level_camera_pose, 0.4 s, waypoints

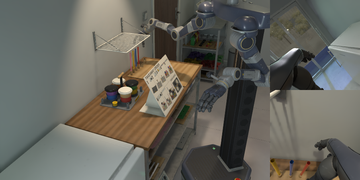R -5 777 2239, -22 95 -21, -69 0 73, 96, tips 16 -12 123, 24 106 124, 6 106 125, -10 41 66, -22 39 59. L 303 722 1091, -36 87 -34, 63 50 59, 96, tips 15 12 123, 21 -106 124, 4 -106 125, -13 -107 122, -28 -104 102. Base. Camera 1009, -2 48 88, 100 5 0
R499694810478595479431500573096t500500500i500500500m500500500r500500500l500500500 L576681523464587466563550559096t500500500i500500500m500500500r500500500l500500500 B500500500

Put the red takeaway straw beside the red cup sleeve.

R499695810478595479431500573072t499517501i500482501m500487500r500499500l500499501 L576680523464587466563550559096
